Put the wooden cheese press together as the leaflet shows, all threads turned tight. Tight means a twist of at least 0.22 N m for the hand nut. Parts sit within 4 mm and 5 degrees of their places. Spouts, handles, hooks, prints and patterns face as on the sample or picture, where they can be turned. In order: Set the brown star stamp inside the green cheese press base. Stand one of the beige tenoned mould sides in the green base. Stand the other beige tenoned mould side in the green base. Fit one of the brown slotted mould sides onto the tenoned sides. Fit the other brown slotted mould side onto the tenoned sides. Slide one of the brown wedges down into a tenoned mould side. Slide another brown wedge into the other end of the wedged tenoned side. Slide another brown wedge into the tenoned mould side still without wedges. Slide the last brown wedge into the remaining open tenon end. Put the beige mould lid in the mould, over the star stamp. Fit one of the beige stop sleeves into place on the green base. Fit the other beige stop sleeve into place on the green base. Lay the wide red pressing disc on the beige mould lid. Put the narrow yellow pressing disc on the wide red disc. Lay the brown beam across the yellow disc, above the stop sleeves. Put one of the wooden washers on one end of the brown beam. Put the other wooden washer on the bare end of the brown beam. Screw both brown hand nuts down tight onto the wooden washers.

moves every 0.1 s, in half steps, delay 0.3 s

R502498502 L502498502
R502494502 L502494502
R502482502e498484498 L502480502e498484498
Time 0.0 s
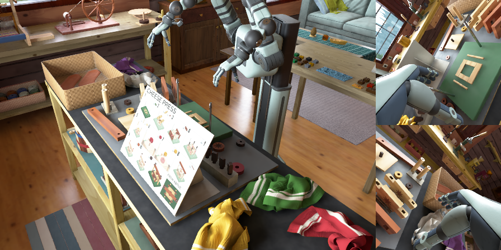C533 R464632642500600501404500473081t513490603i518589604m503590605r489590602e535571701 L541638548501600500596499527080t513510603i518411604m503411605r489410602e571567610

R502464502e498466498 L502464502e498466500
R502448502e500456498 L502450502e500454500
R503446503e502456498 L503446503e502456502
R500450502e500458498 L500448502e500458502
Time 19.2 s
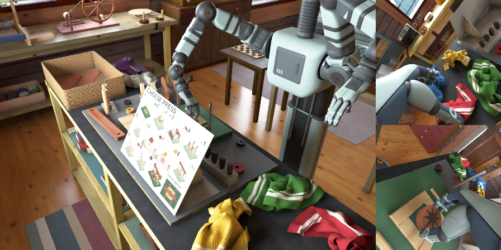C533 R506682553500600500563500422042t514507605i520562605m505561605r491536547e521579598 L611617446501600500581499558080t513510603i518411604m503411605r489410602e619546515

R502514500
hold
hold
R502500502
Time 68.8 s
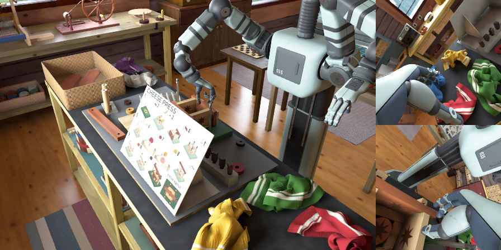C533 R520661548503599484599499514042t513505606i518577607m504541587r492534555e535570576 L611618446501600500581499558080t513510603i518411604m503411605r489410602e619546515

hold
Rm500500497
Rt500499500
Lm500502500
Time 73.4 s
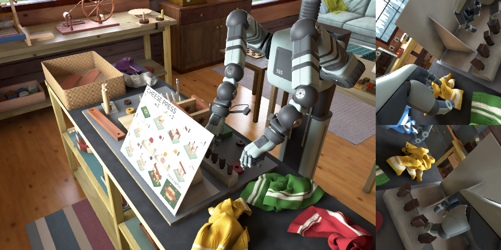C533 R526668475500600500447500415015t513520604i513558605m505536562r492534556e550577553 L552662442500600500595500530023t513486604i513436605m505463562r492466556e594570494

R501514504500504500500
R503530505500506498500e486526491
R503540505e478536493
R501538504e482534492
R500524502e490522494
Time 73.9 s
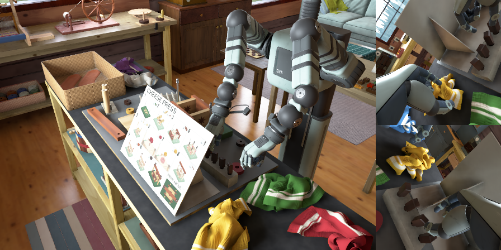C533 R526671475500600501446500416015t513520604i513558605m505536562r492534556e549579552 L552662442500600500595500530023t513486604i513436605m505463562r492466556e594570494

hold
R501498504
hold
Rt500501500
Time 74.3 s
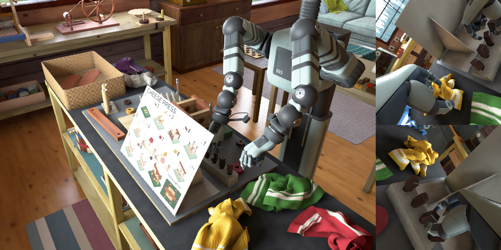C533 R526677475501600500445501417015t513520604i513558605m505536562r492534556e547583551 L552662442500600500595500530023t513486604i513436605m505463562r492466556e594570494

Rt500505500i500497500
hold
Rt500504500
Rt500504500i500497500
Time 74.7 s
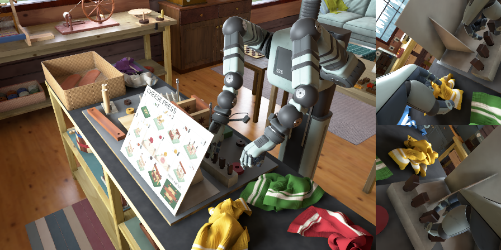C533 R526677476501600500445500417014t513521604i513558605m505536562r492534556e547583551 L552662442500600500595500530023t513486604i513436605m505463562r492466556e594570494

Ri500497500
Rt500504500
Rt500504500i500497500
Rt500504500i500497500
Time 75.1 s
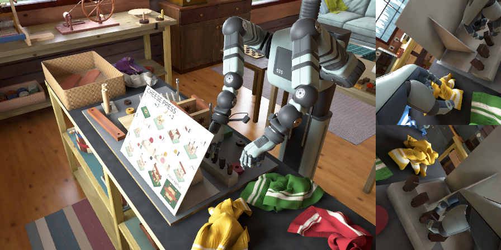C533 R526677476501600500445501417007t513526604i513554605m505536562r492534556e547583551 L552662442500600500595500530023t513486604i513436605m505463562r492466556e594570494

Rt500504500i500497500
Rt500504499i500496499r500500499
Rt500510496i501491497m500500498r500500497
R500494502t501515494i502486495m500500497
R500472502
